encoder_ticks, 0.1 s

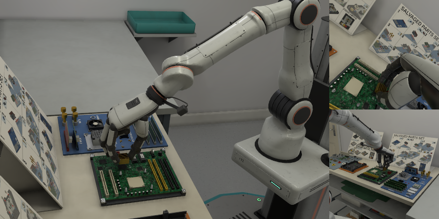R joints 13 8 113 -19 24 12, 651 -130 61, 4 -1 -100, 94 -34 4, 23, tips 21 44 176, 33 89 178, 9 89 178, -15 61 79, -31 60 73. Torso joints 357. Base. Camera 1209 690 791, -56 -66 -49, -80 60 11
2193,2135,3334,1833,2319,2180,23,21,44,176,33,89,178,9,89,178,-15,61,79,-31,60,73,357,0,0,2048

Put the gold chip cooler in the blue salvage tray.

2202,2127,3337,1850,2323,2155,9,25,76,165,31,72,172,8,72,171,-15,62,79,-31,60,73,357,0,0,2048
